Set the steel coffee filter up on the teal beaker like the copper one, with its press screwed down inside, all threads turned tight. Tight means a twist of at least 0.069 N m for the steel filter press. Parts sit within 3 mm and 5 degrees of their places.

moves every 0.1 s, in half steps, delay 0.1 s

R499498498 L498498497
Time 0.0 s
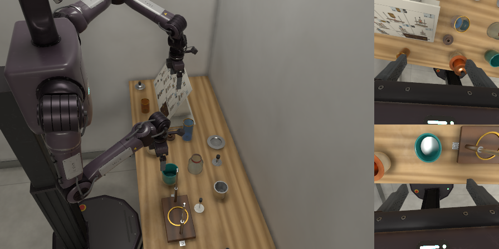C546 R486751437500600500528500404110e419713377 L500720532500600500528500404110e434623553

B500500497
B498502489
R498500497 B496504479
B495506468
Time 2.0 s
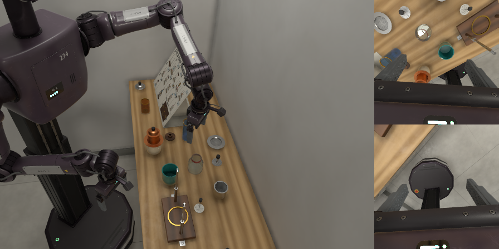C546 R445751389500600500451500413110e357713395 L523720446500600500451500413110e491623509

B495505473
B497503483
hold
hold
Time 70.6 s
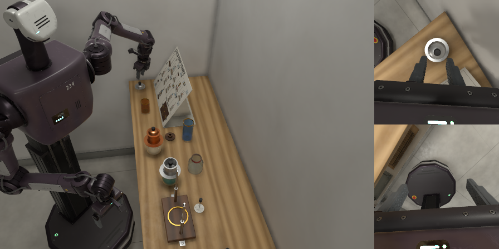C546 R439782387500600500445500417110e351743400 L444781619482598511551500586036e415670568

hold
hold
hold
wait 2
L500498496
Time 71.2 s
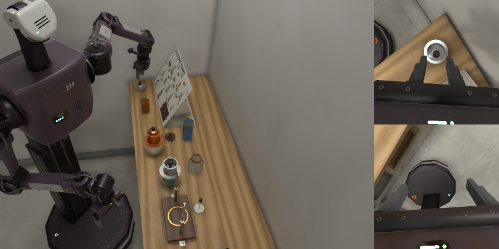C546 R439782387500600500445500417110e351743400 L444782620481598511550500586036e415670568

hold
hold
L497500499
hold
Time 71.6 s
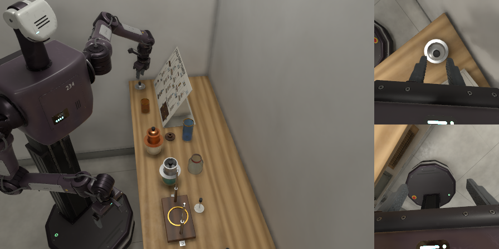C546 R439782387500600500445500417110e351743400 L444781620481598511550500586036e415670568

L499506498
L499516498
L498530501
L498542501
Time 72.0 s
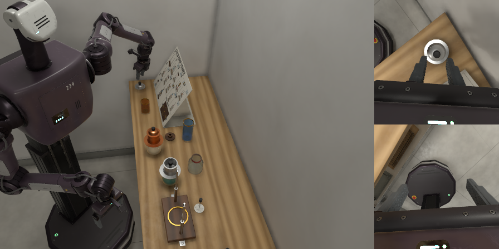C546 R439782387500600500445500417110e351743400 L444784620481598511550500586036e416671568

L496544500
L496536500e510534496
L493528500
L493524500
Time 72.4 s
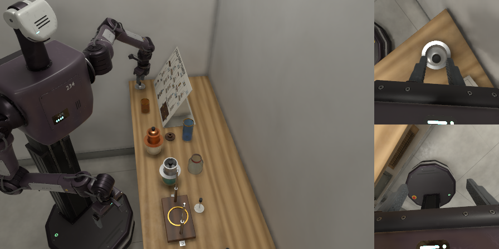C546 R440782387500600500445500417110e351743400 L444793620481598511550500586036e419678568

L496514500
hold
L497500499
L497498499502500499496
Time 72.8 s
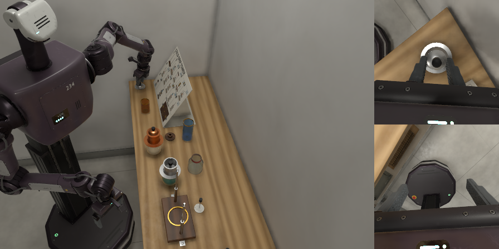C546 R439782387500600500445500417110e351743400 L443797620481598511550500586036e420681567

hold
L497498499500500500496
hold
L499498498
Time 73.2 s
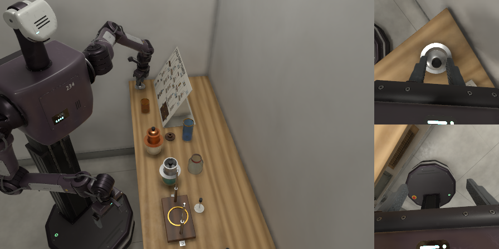C546 R439782387500600500445500417110e351743400 L443797621482598511550500586032e420681567

L499498498500500500496
hold
L496498498500500500496
L496498498500500500496
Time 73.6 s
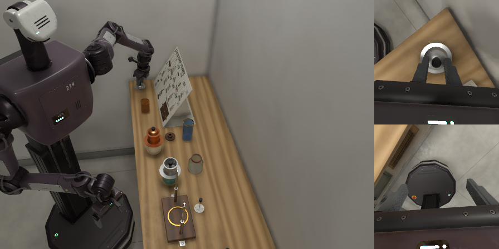C546 R439782387500600500445500417110e351743400 L443797621482598511550500586028e420681567

hold
L499498498500500500496
hold
L499498498500500500496
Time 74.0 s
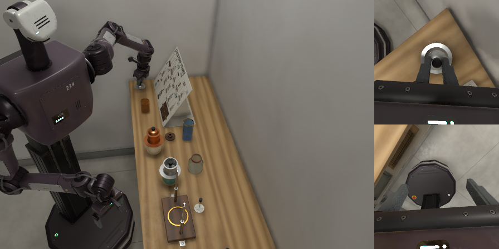C546 R439782387500600500445500417110e351743400 L443797620481598511551500586020e420681567

hold
L499498498500500500496
hold
L497498499502500499496
hold
L497498499500500500505
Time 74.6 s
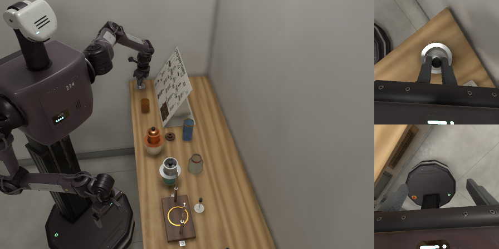C546 R439782387500600500445500417110e351743400 L443797620482598511550500586017e420681567

hold
hold
L499480498
L500458496
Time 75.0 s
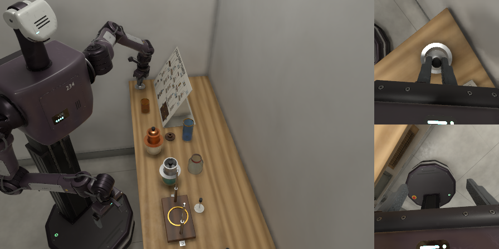C546 R439782387500600500445500417110e351743400 L443797620481598511550500586017e420681567

L503436482500498500500
L509422469500496500500e466452502
L518416453500494500500
L525416442499494498500e473442495
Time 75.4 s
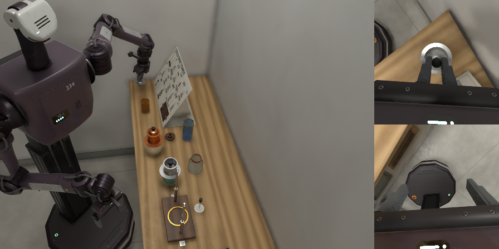C546 R439782387500600500445500417110e351744400 L444784617481598511549499587017e414671568

L530422434498492501500e492438495
L533428428498492501500e503434493
L534432422500490500500e506436491
L534436419500490500500e516432488
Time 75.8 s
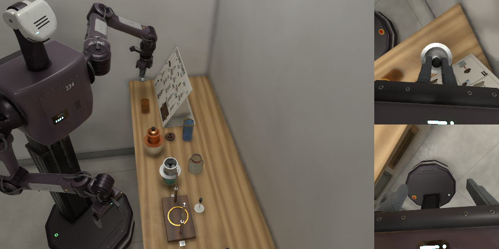C546 R439782387500600500445500417110e351743400 L451767604481598510545499589017e410658567

L535438417497490499500e520438487
L535440417497490499500e521444484
L535444417500490500500e523448483
L536446414498490501500e522460486
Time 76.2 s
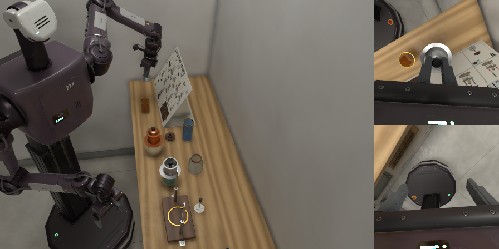C546 R440782387500600500445500417110e351744400 L459753586480598509538499593017e413644564

L535448412497490499500e523466488
L535452412499490498500e526466486
L535456409500490500500e535466485
L536460407498490501500e536478489
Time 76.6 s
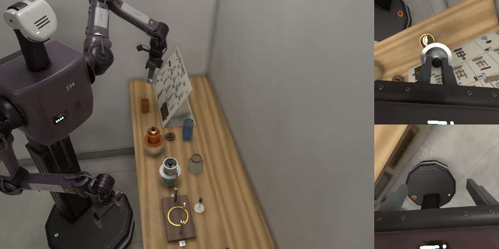C546 R440782387500600500445500417110e351744400 L468741564480598507530499595017e420633559

L535464405498488501500e539482490
L535468405499488498500e543478485
L535470405499488498500e549480484
L534474403498488501500e556486484
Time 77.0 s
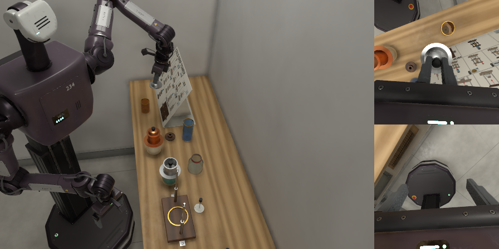C546 R440782387500600500445500417110e351744400 L475734546479598506523499597017e426630557

L533480402498490501500e562488482
L533484399499488498500e564494481
L533490399499486498500e566498477
L529496399500484500500e569510482
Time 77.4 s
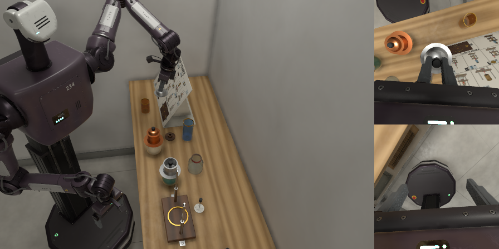C546 R440782387500600500445500417110e351743400 L483730524479598504514499599017e439627553

L527502396500480500500e573514478
L524510395497476499500e575524477
L522518396497472499500e577540480
L521524397499470498500e578544474
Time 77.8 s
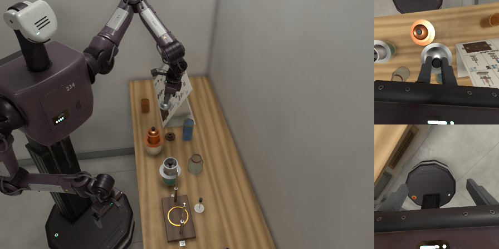C546 R440782387500600500445500417110e351744400 L490730502478598501499499600017e455630548

L517528399499466498500e573532461
L514532399499464498500
L512538398499462498500
L511544401499462498500
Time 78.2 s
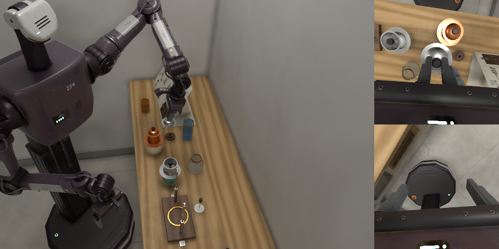C546 R440782387500600500445500417110e351743400 L494737480479598495474499597017e471636540

L509546402499460498500
L509548405498458497500
L505546414498460497500
L504542427499466498500
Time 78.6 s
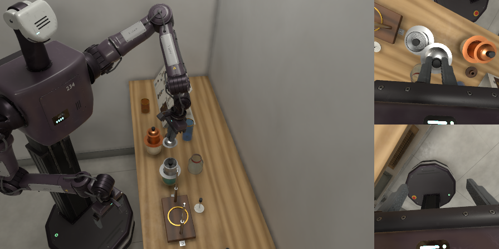C546 R440782387500600500445500417110e351743400 L497748458481598490446499584017e483638524

L502532447499474498500
L501520464499482498500
L498508482
hold
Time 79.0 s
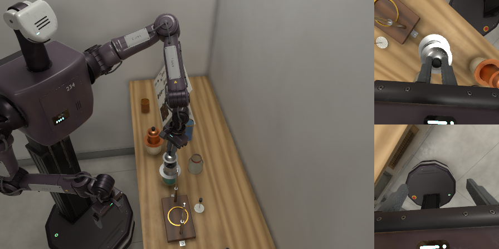C546 R440782387500600500445500417110e351743400 L497755446484598486430499571017e489642514

hold
hold
hold
hold
L500512500
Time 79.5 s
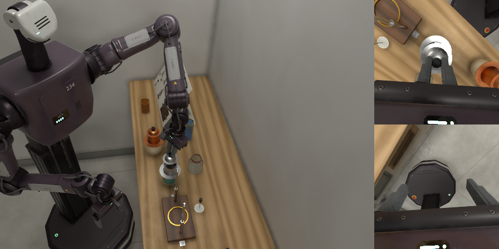C546 R440782387500600500445500417110e351743400 L497756445485598485430500571017e489642514

L500524500
L499528498
L499524498
L497520499
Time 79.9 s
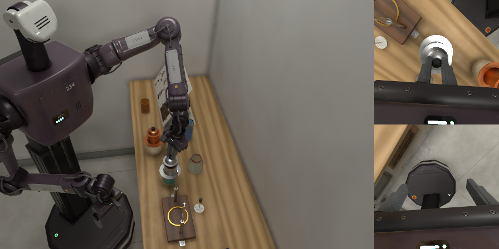C546 R440782387500600500445500417110e351743400 L498760445484598485430499571017e491644511

L496516500499500498517
L497508499
hold
hold
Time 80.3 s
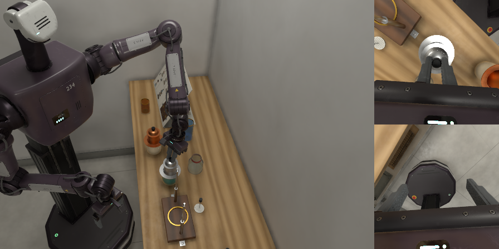C546 R440782387500600500445500417110e351743400 L498764445485598485430500571017e491646510

hold
hold
hold
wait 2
L497484499
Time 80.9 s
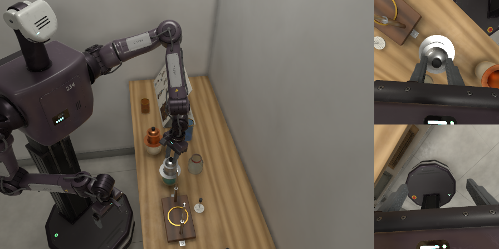C546 R440782387500600500445500417110e351743400 L498764445485598485430500571034e491646510

L496468500
L487454506
L475446516500500500536
L457444525
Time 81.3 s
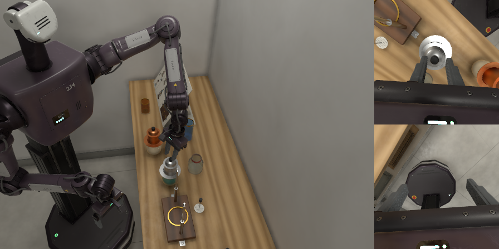C546 R440782387500600500445500417110e351743400 L496757446485598485430500571034e490643513

L442450532
L440458533
L447468529501500502500
L462478522
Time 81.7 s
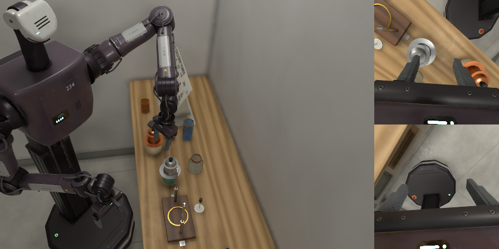C546 R439782387500600500445500417110e351743400 L485747453485598484430501571069e483640526

L475486513e491508522
L485492507
hold
hold
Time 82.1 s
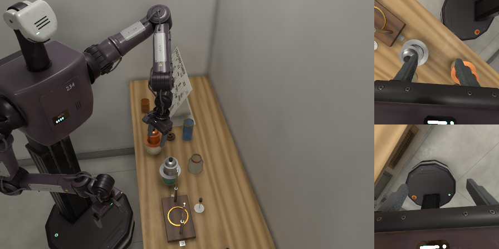C546 R440782387500600500445500417110e351743400 L481744455485598485430500571070e480641532

hold
hold
hold
hold
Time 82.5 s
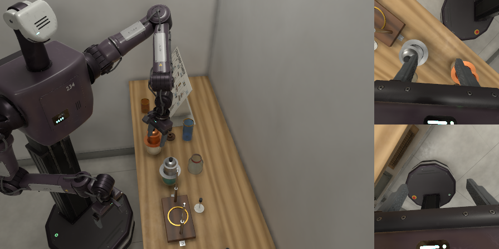C546 R440782387500600500445500417110e351743400 L481744455485598485430500571070e480641531

hold
hold
hold
hold
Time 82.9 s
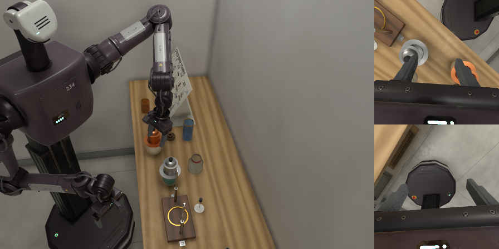C546 R440782387500600500445500417110e351743400 L481744455485598485430500571070e480641531

done
